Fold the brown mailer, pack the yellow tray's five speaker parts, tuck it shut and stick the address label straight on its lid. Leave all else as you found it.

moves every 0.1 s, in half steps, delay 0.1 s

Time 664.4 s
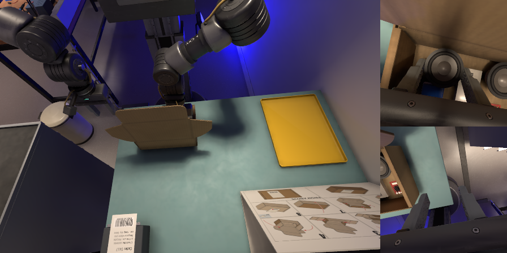C560 R413635341500600500400500496051e362537357 L478662329501589454400500497060e526563355

L500500500500500500509
hold
hold
L500484500
L500458500
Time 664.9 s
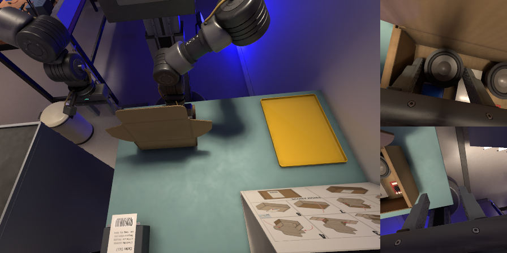C560 R413635341500600500400500496051e362537357 L478662329501589455400500497069e526562355

L500422500
L501394502e508412504
R502492499500492500500 L510382507508508497500e523398511
R505480494500478500500 L529386516520524493500e557398521
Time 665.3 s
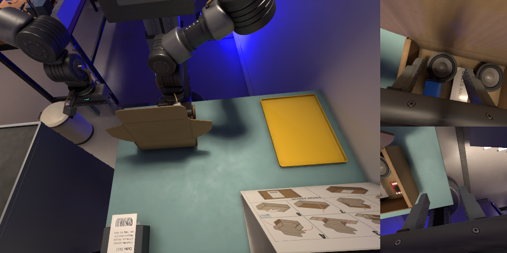C560 R413635341500600500400500496051e362536357 L478646329501589454400500497069e529548356

R511464487500462500500 L546402524530538491500e584414529
R517452483500448500500 L560420529537548491500e588430534
R519444482500438500500 L565432533542554490500e579444535
R518442480500436500500 L566436534544556489500e561446535
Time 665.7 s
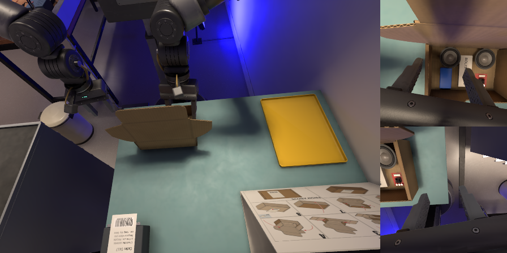C560 R416627339500600500405500469051e364529359 L487628333498596473403504523069e544533362

R515444480500436500500 L558442523538558488500
R517450476500434500500 L548452505529562489500
R518460470500434500500 L535464487520566493500
R523470464500434500500 L525474470511568495500
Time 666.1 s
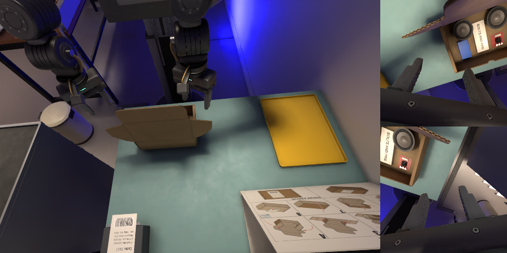C560 R419617335500600500428500431051e369522360 L498618337499600496420501560069e549525366

R526480460500434500500 L520482459505568497500
R526486454500434500500 L514484454502570499500
R525490453500436500500 L511486453500570500500
R525490453500436500500e553488499 L511486453500568500500e472482498
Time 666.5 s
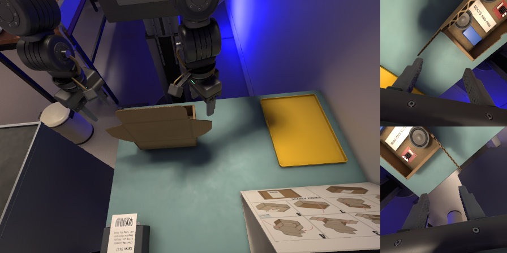C560 R424613326500600500465500406051e378519360 L502614329500600500456500590069e546522366

R524492458499442498500e550488501 L509488457500560500500
R519494467499454498500e540492501 L507490465500548500500
R512496479500470500500e524498500 L504494478498532501500
R505496489498486501500 L503496490499516498500
